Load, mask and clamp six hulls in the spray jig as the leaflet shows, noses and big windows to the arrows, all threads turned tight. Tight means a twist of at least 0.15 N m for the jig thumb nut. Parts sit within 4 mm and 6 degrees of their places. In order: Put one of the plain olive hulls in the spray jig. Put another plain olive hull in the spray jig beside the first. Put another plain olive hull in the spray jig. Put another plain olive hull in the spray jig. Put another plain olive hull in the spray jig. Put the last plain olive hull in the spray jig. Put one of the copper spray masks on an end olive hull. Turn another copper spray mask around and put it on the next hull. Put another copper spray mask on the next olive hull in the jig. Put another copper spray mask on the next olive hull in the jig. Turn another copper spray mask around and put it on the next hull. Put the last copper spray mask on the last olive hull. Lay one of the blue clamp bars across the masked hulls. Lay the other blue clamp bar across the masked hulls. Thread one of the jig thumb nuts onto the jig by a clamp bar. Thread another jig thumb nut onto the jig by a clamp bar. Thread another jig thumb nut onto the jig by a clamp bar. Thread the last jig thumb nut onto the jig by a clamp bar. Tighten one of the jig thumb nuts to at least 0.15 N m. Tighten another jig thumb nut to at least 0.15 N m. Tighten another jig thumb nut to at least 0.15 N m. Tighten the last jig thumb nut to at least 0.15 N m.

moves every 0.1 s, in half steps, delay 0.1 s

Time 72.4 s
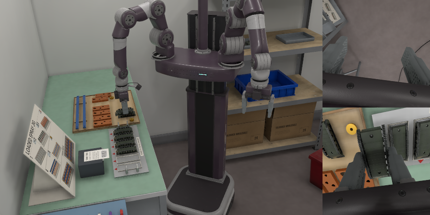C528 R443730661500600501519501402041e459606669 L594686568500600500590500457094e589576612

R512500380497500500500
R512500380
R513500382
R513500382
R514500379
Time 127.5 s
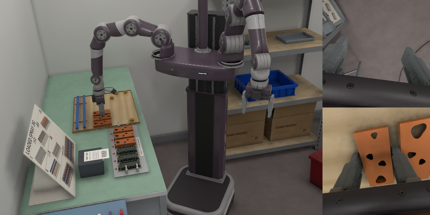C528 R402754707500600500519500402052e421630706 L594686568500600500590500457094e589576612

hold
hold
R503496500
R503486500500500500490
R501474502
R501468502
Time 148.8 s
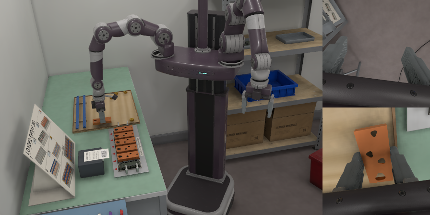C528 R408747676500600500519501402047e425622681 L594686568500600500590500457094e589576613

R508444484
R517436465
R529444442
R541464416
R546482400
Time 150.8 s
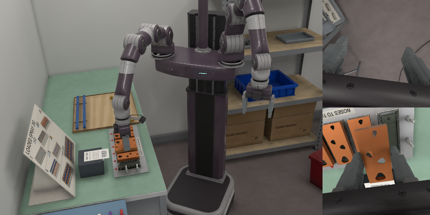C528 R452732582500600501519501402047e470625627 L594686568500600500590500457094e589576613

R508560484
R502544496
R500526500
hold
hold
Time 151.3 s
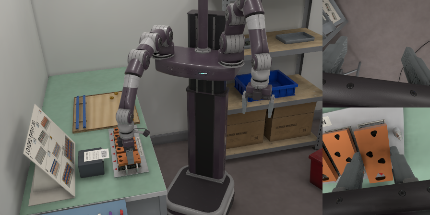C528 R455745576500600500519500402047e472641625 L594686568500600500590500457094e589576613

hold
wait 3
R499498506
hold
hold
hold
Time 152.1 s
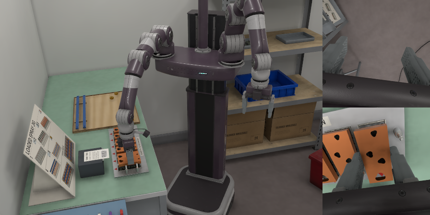C528 R455745576500600500519500402047e472641625 L594686568500600500590500457094e589576613

R500504503
R500510503
R500512503
R500514503
R500512503
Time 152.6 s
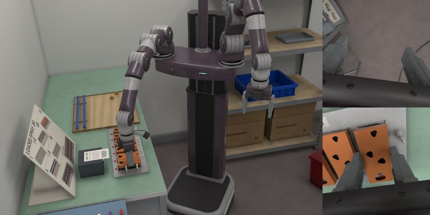C528 R455747577500600500519500402047e472643625 L594686568500600500590500457094e589576613

R500510503
hold
R501500502
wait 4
R500500503500500500510
R500500503500500500505
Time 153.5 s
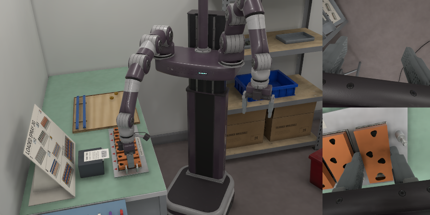C528 R455749576500600500519500402047e472646625 L594686568500600500590500457094e589576613

hold
hold
R500492503
R500482503
R500472503
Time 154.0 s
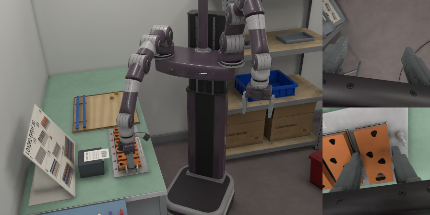C528 R455749576500600500519500402052e472646625 L594686568500600500590500457094e589576613

R498464504
R492454513500496500500
R484438526500492500500
R471440548500484500472
R454458576500476500500
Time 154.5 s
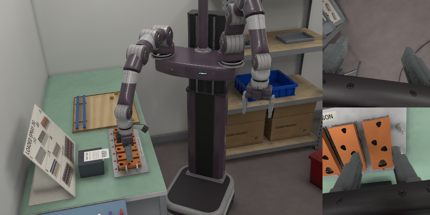C528 R453738579500600500522500402052e470632626 L594686568500600500590500457094e589576613

R441478592502472499500
R435492601502468499500
R433498605502466499500
R433498605501466502500
R435498604501466502500
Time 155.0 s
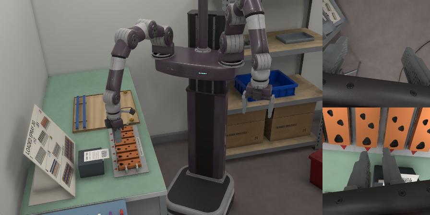C528 R437733603501600499548499412024e458618636 L594686568500600500590500457094e589576613

R435498604503466500500
R433500605502466499500
R433500605500466500500
R433500605501466502500
R433498605501468502500
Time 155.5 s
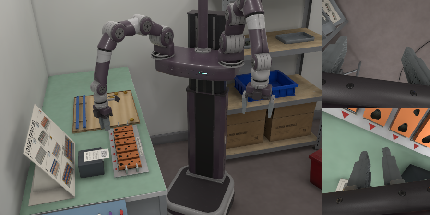C528 R419733631501600499573499432024e442613652 L594686568500600500590500457094e589576613

R435498604501468502500
R435500604501466502500
R435500604503466500500
R433500605503466500500
R433500605500466500500
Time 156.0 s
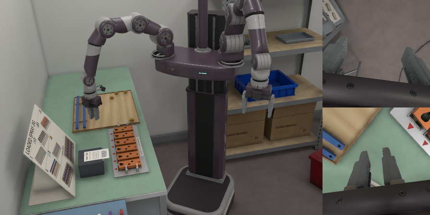C528 R398732661500600500592500461024e428615676 L594686568500600500590500457094e589576613

R432500604500466500500
R435500604501466502500
R433498605501466502500
R433498605501466502500
R435500604501466502500
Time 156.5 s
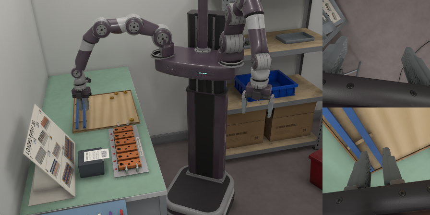C528 R381733687501600499599499489024e422620692 L594686568500600500590500457094e589576613

R437504597501468502500
R443512588501472502500
R457530570501478502500
R476554545501486502500
R488558524
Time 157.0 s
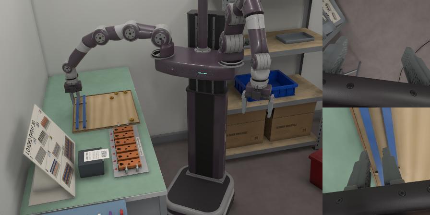C528 R365736711501600500599499516024e419636707 L594686568500600500590500457094e589577613

R496544508501498504500
R500524503
R501508502
R503500500500500500500
hold
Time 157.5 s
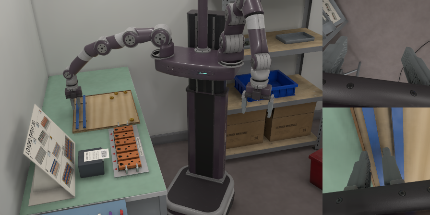C528 R363746714500600500598500519024e420649708 L594686568500600500590500457094e589577613

R501498502
hold
hold
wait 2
R504496499
R506496498
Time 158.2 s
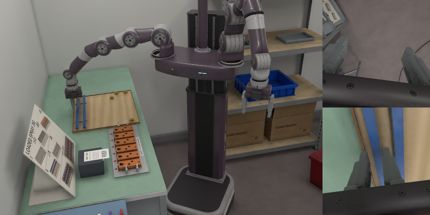C528 R363746714500600500598500519024e420649708 L594686568500600500590500457094e589577613

hold
hold
hold
R500510503
R499520506
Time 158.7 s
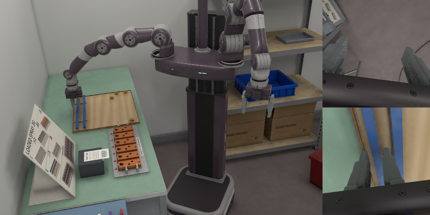C528 R364746714500600500598500519024e420648708 L594686568500600500590500457094e589577613

R501524504
R502522503
hold
R503500500
hold
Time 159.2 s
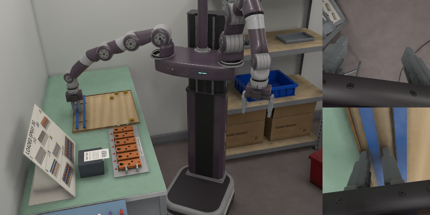C528 R363752714500600500598500519024e421657708 L594686568500600500590500457094e589577613

R503498500
R503498500500500500485
hold
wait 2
R501496502
R501486502
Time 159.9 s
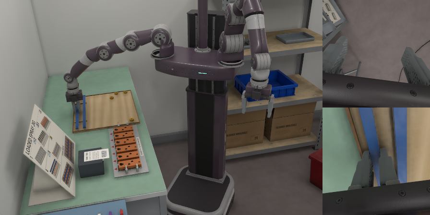C528 R364752714500600500598500519015e421657708 L594686568500600500590500457094e589577613

R501474502
R503464500
R503458498
R510440490
R518424480
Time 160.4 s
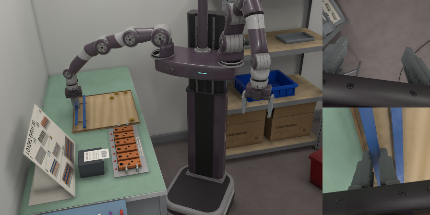C528 R364744714500600500598500519016e420648708 L594686568500600500590500457094e589577613

R537424456
R557436432
R568460414e511412447 Le500502500
R576482403
R581494400
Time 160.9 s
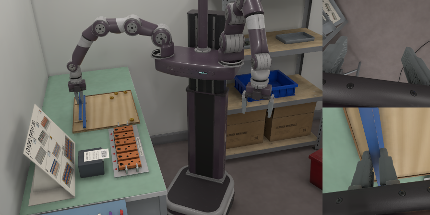C528 R377729697500600500598500519016e421620700 L594686568500600500590500457094e589577613

R582498399
R581498400
R581496400
R581496400
R581498400
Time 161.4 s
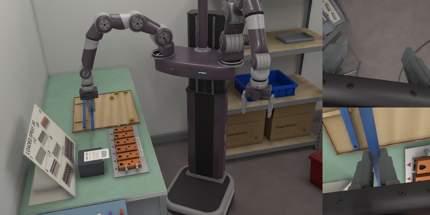C528 R398729669500600500598500519016e428610681 L594686568500600500590500457094e589577613

R579498398
R578498399500500500500
R578498399
R581500400
R578500399
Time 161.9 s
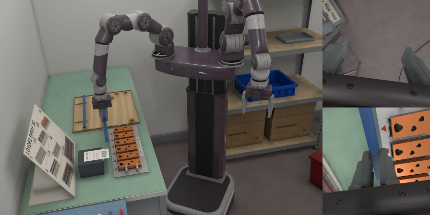C528 R422729638499600501598500519016e443607655 L594686568500600500590500457094e589577613

R576500400
R574502407
R566510418
R548532440
R529550464
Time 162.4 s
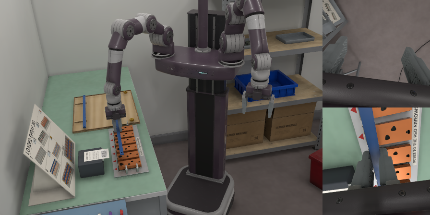C528 R439731616499600501598500519016e455610642 L594686568500600500590500457094e589577613

R511548485
R502536496
R501518502
hold
hold
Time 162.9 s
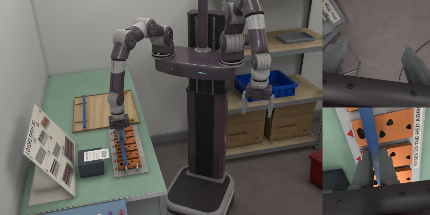C528 R441741613500600500598500519016e457620637 L594686568500600500590500457094e589576613

hold
hold
hold
R497498502
hold
hold
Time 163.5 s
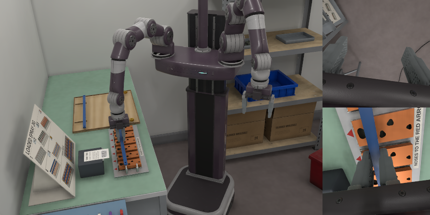C528 R441741613500600500598500519016e457620637 L594686568500600500590500457094e589577613

hold
R500502500
R500506500
R501510502
R501514502
R501518502
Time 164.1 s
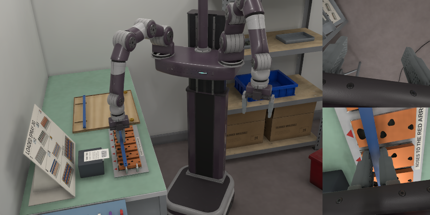C528 R441743613500600500598500519016e457621637 L594686568500600500590500457094e589577613

R501520502
R501518504
R500514503
R500508503
hold
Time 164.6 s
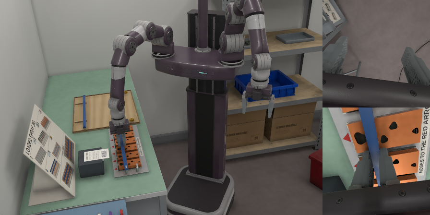C528 R441748613500600500598500519016e456627636 L594686568500600500590500457094e589576613

hold
hold
hold
R501498502500500500510
R501498502500500500504
hold
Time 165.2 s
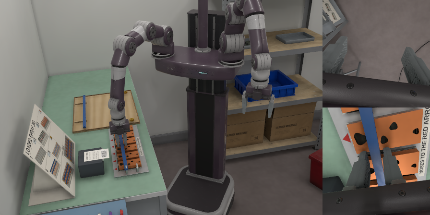C528 R441748613500600500598500519026e456627636 L594686568500600500590500457094e589577613

hold
R501494502
R501486502
R500474503
R498466504
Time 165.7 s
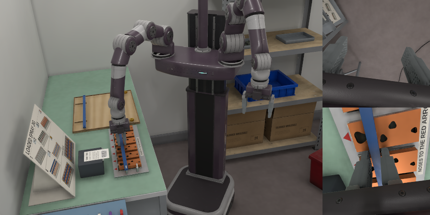C528 R441746613500600500598500519020e456626636 L594686568500600500590500457094e589577613

R492456513
R483444527
R471446548500500500504
R454466573
R442484591
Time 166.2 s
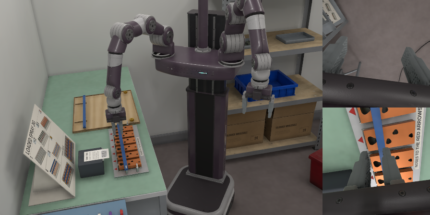C528 R434733623500600500598500519024e451612644 L594686568500600500590500457094e589577613

R436494599
R435498601
R435500601
R436500603
R436500603
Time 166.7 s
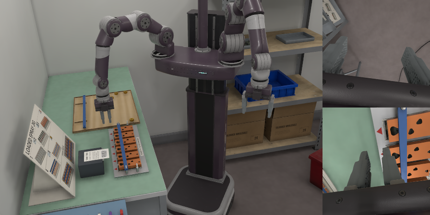C528 R416733651500600499598500519024e437610663 L594686568500600500590500457094e589577613

R436500603
R433500602
R433498602
R433498602
R436500603
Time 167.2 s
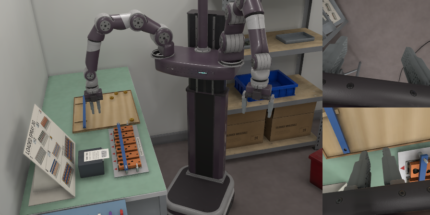C528 R400733676500600500598500519024e428612681 L594686568500600500590500457094e589577613

R436500603
R433500602
R433500602
R439504596500500500500
R446514586
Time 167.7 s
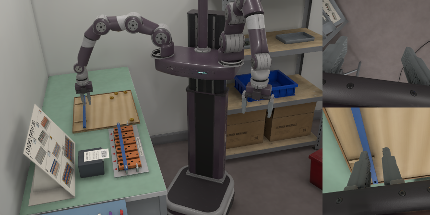C528 R382733703500600500598500519024e423618701 L594686568500600500590500457094e589577613

R459532567
R474552543
R488556521
R496542508
R501524502
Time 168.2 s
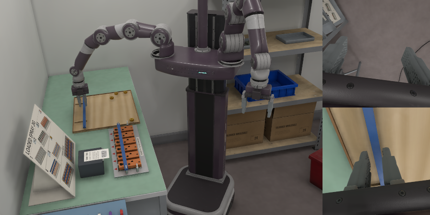C528 R373744716501600499598499519024e420635710 L594686568500600500590500457094e589577613

hold
R502500499
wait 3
R503498500
R504498499
hold
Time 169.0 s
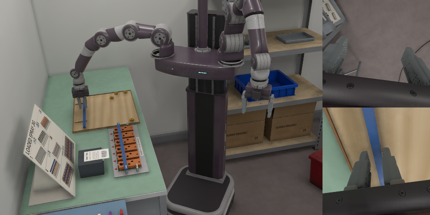C528 R373746716500600500598500519024e420638710 L594686568500600500590500457094e589577613

hold
hold
R504508502
R504518502
R501522502
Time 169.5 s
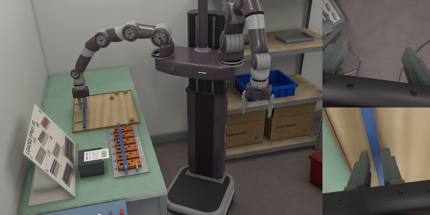C528 R374749716500600500598500519024e420640710 L594686568500600500590500457094e589577613

R501520502
R503510500
hold
hold
hold
R501498502501498502485
